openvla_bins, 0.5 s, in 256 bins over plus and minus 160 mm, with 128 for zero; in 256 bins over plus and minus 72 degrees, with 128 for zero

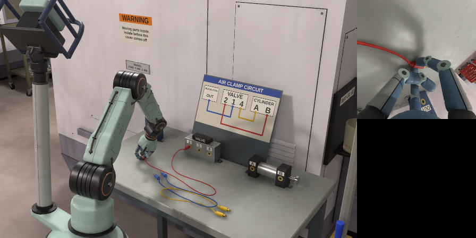R -174 189 1942, -29 71 64, -65 -64 41, 19, tips 0 28 102, 12 1 142, -12 1 142. Base. Camera 958, -1 -92 -40

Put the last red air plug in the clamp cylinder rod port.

141 102 107 128 132 130 7 128 128 128 128 128 128 128 128 128 128 128 128
